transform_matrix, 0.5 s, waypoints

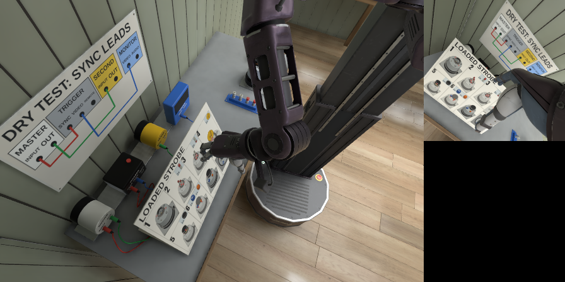R 413 -427 1139, -4 2 -100, -11 -99 -2, 81, tips 13 -11 103, 20 88 105, 5 90 105, -9 34 55, -18 33 49. Base. Camera 643 -415 1644, -48 -9 -87, -27 96 5
matrix: 0.993 -0.109 -0.042 0.413 -0.108 -0.994 0.020 -0.427 -0.044 -0.015 -0.999 1.139; gripper: 0.081; thumb: 0.013 -0.011 0.103; index: 0.020 0.088 0.105; middle: 0.005 0.090 0.105; ring: -0.009 0.034 0.055; little: -0.018 0.033 0.049
base: 0.000 0.000 0.000

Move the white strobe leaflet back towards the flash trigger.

done
